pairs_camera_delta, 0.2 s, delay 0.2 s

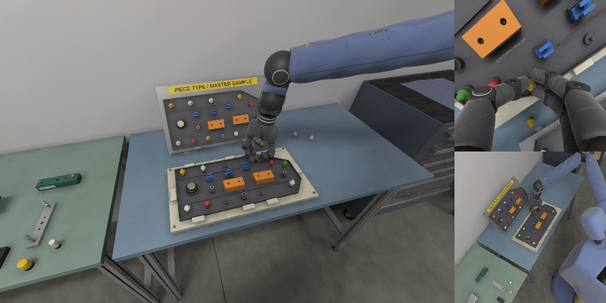R 117 18 790, -8 69 72, -90 -36 25, 1, tips 0 -12 176, 15 10 177, -15 13 178. Head -2 43. Camera 593, 0 -73 -68

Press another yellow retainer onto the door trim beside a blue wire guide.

position x=+0 y=-9 z=-9 rotation rx=-0.2 ry=+0.0 rz=+0.0 grip=+20 thumb thumb_x=+0 thumb_y=-10 thumb_z=+1 index index_x=+0 index_y=+10 index_z=+0 middle middle_x=+0 middle_y=+7 middle_z=+0
